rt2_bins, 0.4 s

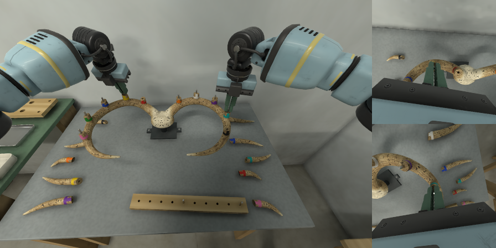R 613 -153 196, 0 0 -100, -23 -97 0, 4. L 725 254 195, 31 -5 -95, -14 -99 0, 4. Base. Head 0 46. Camera 201 0 536, 70 0 -72, 0 -100 0

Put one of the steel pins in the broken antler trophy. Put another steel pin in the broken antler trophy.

0 129 127 127 128 128 128 215 128 128 127 128 128 128 215 128 128 128 128 128
